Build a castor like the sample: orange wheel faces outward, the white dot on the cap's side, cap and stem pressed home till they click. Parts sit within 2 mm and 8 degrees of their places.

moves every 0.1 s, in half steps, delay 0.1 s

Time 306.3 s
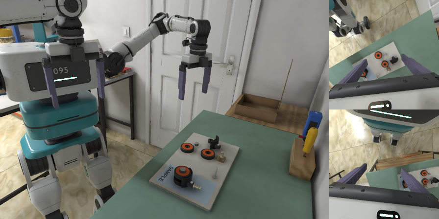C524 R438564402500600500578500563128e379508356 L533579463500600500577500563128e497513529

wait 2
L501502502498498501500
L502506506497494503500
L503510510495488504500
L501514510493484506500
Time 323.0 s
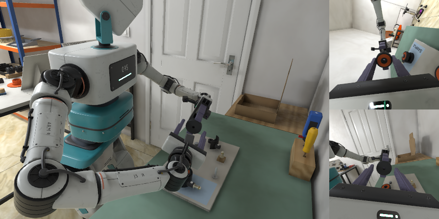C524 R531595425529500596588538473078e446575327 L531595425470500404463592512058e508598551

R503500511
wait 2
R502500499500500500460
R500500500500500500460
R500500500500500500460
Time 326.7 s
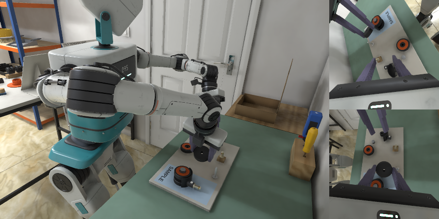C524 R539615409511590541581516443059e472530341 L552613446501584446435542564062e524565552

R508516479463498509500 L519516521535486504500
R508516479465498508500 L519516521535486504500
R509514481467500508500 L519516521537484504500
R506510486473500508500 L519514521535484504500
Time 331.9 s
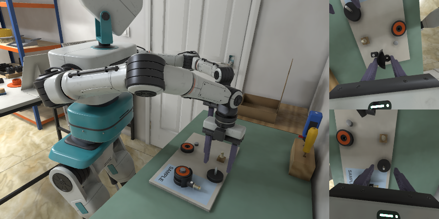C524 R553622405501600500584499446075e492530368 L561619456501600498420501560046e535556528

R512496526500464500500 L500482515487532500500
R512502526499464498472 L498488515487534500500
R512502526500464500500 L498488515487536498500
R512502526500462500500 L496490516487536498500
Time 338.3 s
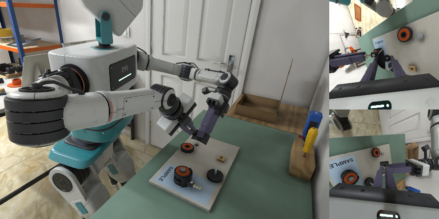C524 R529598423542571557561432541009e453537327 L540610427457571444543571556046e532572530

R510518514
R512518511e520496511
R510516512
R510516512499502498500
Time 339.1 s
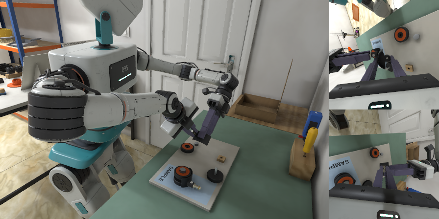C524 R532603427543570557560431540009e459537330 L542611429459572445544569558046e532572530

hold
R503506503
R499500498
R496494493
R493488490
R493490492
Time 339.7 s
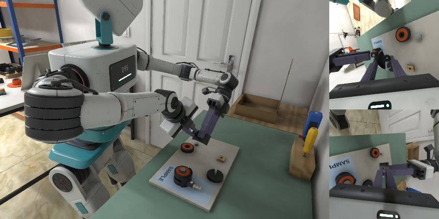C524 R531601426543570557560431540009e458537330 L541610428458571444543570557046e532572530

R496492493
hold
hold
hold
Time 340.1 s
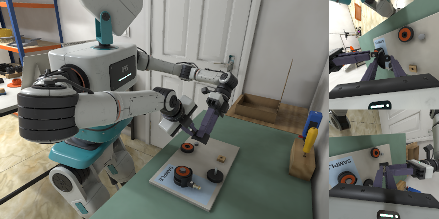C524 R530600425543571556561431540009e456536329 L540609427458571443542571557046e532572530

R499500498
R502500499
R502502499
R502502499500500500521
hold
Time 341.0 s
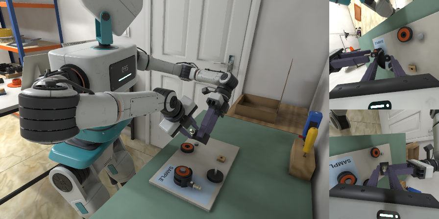C524 R531601425543571556560431540030e456537329 L540610427457571444543571556046e532572530

R499498498
R494490493 L502502501
R485480484 L505508503501500498500
R470470469 L510512497507502494500
R458466456 L512514486511506488500
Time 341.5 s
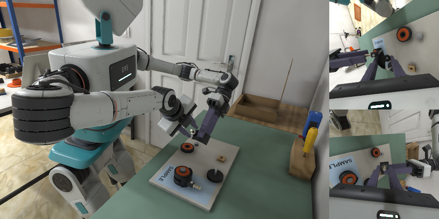C524 R529598423543571556560431540030e453536328 L541610428458571444543570556046e532572530

R458472456 L515512468520508482500
R463484467 L518512457524508476500
R478492484 L519510452526510475500
L519508452526510475500
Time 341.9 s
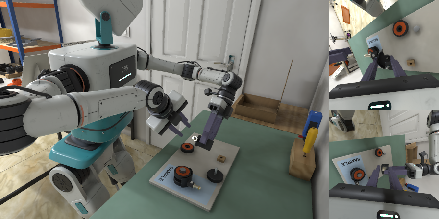C524 R520592414543570556560431540030e439539323 L544613422465583456555556562046e535567518

L519506452525510474500e498454404
L519506452525510474500e490452403
L520506450525510474500
L520508450525510474500
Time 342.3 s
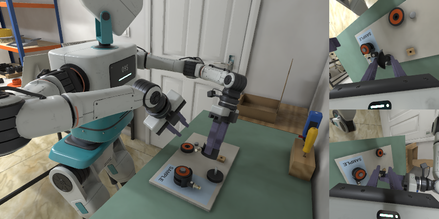C524 R519592414543571556560431540030e438539322 L548615411478595477568532566046e534557496

L520506454524510474500
L518504457522508477500
L514502469516506483500
L507500481509504489500
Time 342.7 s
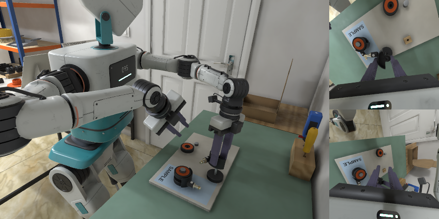C524 R519592414543571556561431540030e438539322 L552616401495600496576506564046e525551472

hold
L501500498
hold
L499500498500500500500
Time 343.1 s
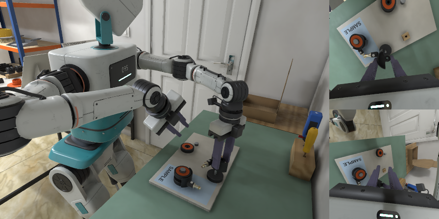C524 R519592414543571556560431540030e438539322 L553616399500600500578500563046e521551466

L500500500
L499500502
L492506509
L485512513
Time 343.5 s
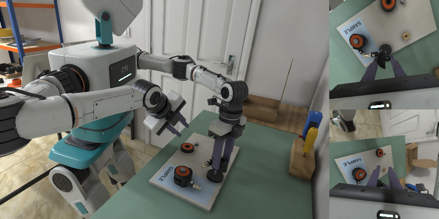C524 R519592414543571557560431540030e438539322 L553616399500600500578499563046e521551466

L487510512
L492508509
L495520504
L498532501
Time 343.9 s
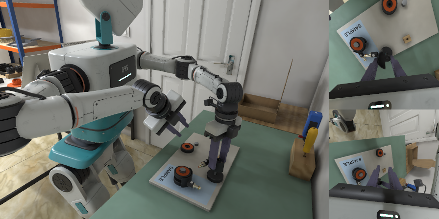C524 R519592414543571557560431540030e438539322 L551619401500600500578500563046e524552471

L500532500
L500524500
L500512500
hold
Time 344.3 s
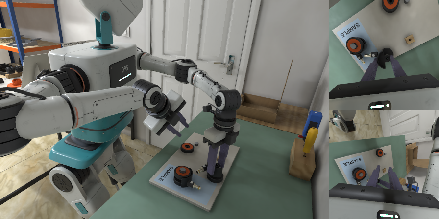C524 R519592414543571557560431540030e438539322 L550625401500600500578500563046e524555471

L500500500
L500500500
hold
L500502500
L500510500
L500522500
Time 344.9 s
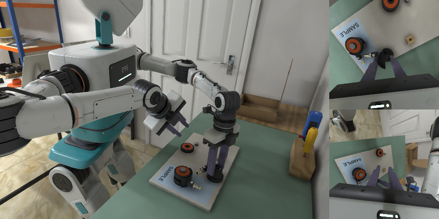C524 R519592414543571557560431540030e438539322 L550626401500600500578500563046e524556471

L500528500
L500526500
L500516500
L500506500500500500516
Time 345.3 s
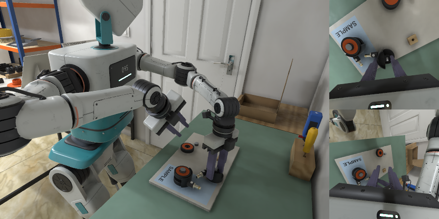C524 R519592414543571557560431540030e438539322 L551631401500600500578500563046e524559471

hold
hold
hold
R499500496 L500498500
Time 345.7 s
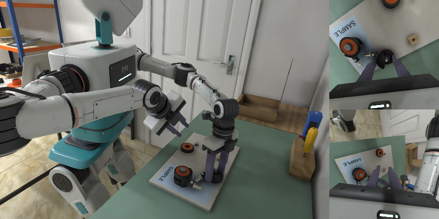C524 R519592414543571557560431540030e438539322 L551632401500600500578500563062e524559471

R495496483 L500488500
R489490464e460508491 L498472501500502500513e504478505
R481484437e434518489 L496452507500504500500
R476480420e422522492 L493440519500508500500
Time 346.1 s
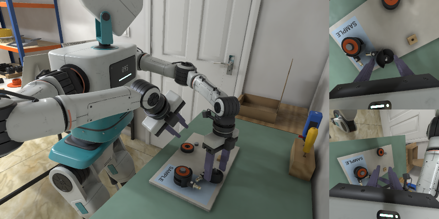C524 R518591410543571556560431540030e434540321 L550629401500600500578500563075e524557471

R479482431 L482456539500518500500
R486488454 L474478560500528500500
R494496479 L470494574501534502500
R498498492 L467502577501538502500
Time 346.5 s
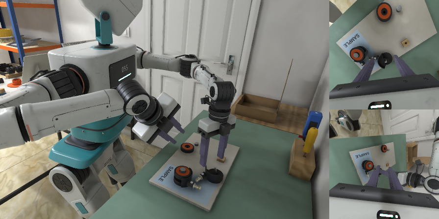C524 R514587396543570557560431540030e420545320 L547619409501600500585499552075e530552483

L465506577501538502500
L465506577502538501500e517500578
L465506579502538501500e510496576
L467506579502538501500
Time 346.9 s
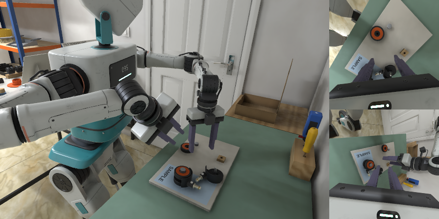C524 R514587395543570557560431540030e419545320 L540620426501600499597499526075e535552501

L467506577502538501500
L467510572501536504500
L476528557501526504500
L484544538502518501500
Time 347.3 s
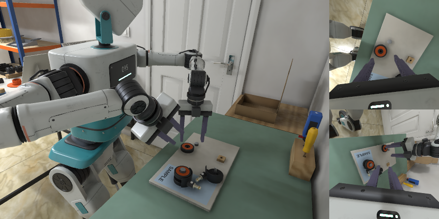C524 R514587395543571557560431540030e419545320 L532621442501600499600499498075e536553518

L491544517
L497534505
L501520502
hold
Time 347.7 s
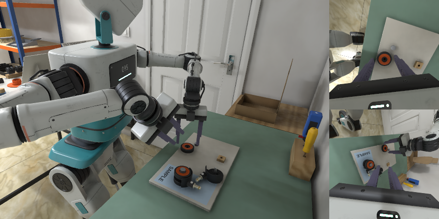C524 R514587395543571557560431540030e419545320 L530630448501600500599499490075e535557522

hold
hold
L499510498
L499522498498502501500
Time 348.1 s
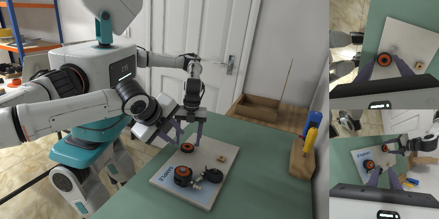C524 R514587395543571557560431540030e419545320 L530631448500600500599500490075e535558522

L500526500
L501522502
L500512500
hold
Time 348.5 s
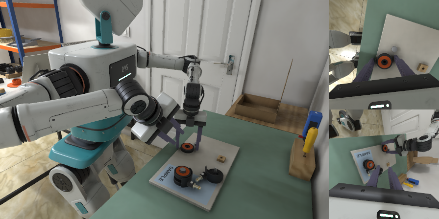C524 R514587395543571557560431540030e419545320 L530636448500600500599500489075e535560523

hold
L500500500500500500460
L500500500500500500460
L500500500500500500460
L500500500500500500460
L500500500500500500490
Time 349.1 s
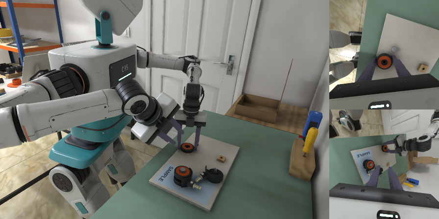C524 R514587395543571557560431540030e419545320 L530636447500600499599500489058e535561523

L500500500500500500490
L500500500500500500490
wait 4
L500488500
L501474498
L501450498e503468495
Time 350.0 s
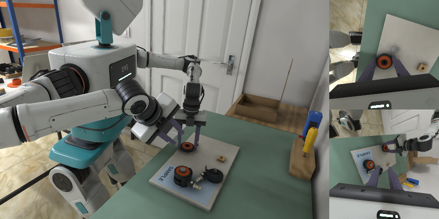C524 R514587395543571557560431540030e419545320 L530634447500600499599500489058e535560523

L501434496500504500500
L505440482500512500500
L508458464501522502500
L510478451502530501500
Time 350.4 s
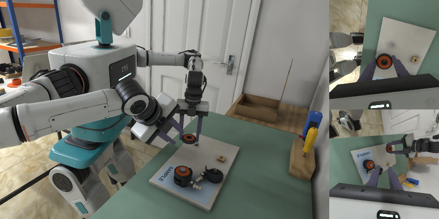C524 R514587395543571556560431540030e419545320 L531622445500600499599500483058e536553521

L512492444500534500500
L513500440499536498500
L513502440499538498500
L513502440499538498500
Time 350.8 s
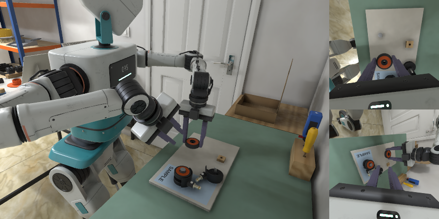C524 R514587395543571556560431540030e419545320 L534620432500600501591501457058e536552509

L513500440498536499500
L513500440498536499500
L514500442498536499500
L512500450499532498500
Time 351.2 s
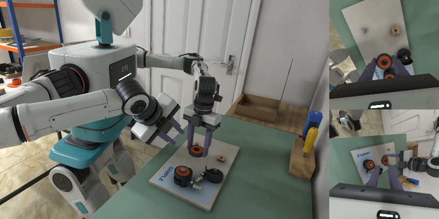C524 R514587395543571556560431540030e419545320 L536620419499600500575501434058e534553495

L511498461499526498500
L508498477500516500500
L503500489
Le500494500
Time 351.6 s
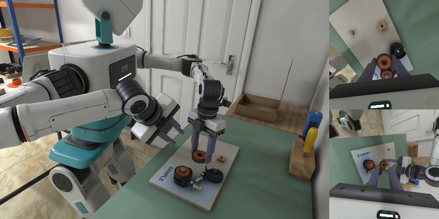C524 R514587395543571556560431540030e419545320 L538620412499600501563501422058e532553486

hold
hold
hold
L518500490
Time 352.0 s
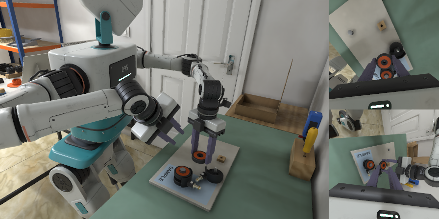C524 R514587395543571557560431540030e419545320 L538620412500600500563501423058e531552486

L540502480
L555504469498502499500
L563504466
L547502475
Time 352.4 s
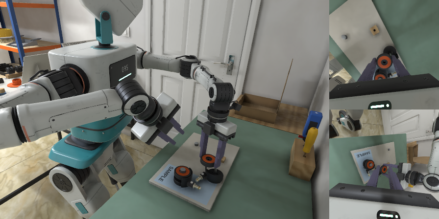C524 R514587395543571556560431540030e419545320 L548621407499600500563501422058e529553481

L522502489
L507506496
L502514499
L500518500
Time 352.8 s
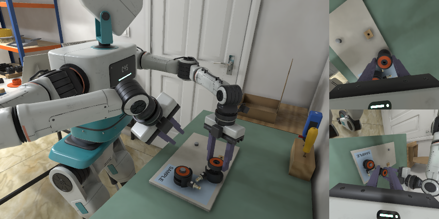C524 R514587395543571556560431540030e419545320 L552622404500600499563499422058e527554475

L500520500
L500512500
hold
hold
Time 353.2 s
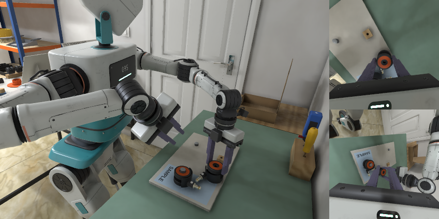C524 R514587395543571557560431540030e419545320 L552625404500600500563500422058e526556475

L502504501
L505510503
L505514503
L505516503
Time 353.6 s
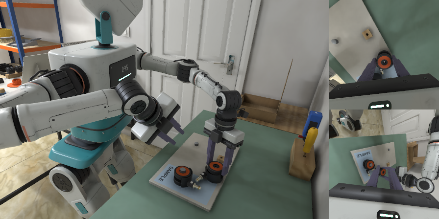C524 R514587395543571557560431540030e419545320 L553627405500600499563499422058e526556475

L502512501
L500508500500500500517
hold
hold
